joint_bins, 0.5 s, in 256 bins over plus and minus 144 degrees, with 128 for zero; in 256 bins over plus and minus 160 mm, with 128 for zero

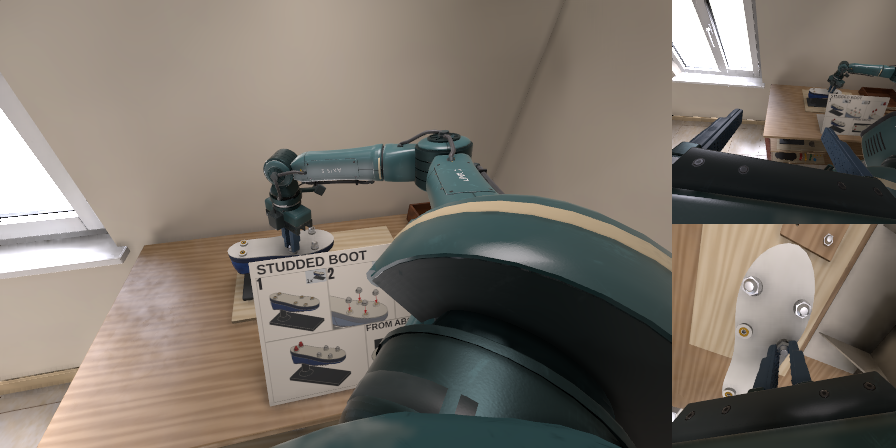R joints 76 68 -86 90 -95 80 119, 464 -412 176, 1 1 -100, -99 11 -1, 15. L joints 5 77 68 124 -52 91 -2, 266 311 600, 64 -62 -45, -74 -66 -13, 110. Torso joints 492. Base. Head -54 38. Camera 80 -70 633, 46 -64 -62, -81 -59 0

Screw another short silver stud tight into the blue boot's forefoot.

128 128 128 128 128 128 136 19 128 128 128 128 128 128 128 255 128 128 128 128 128 128
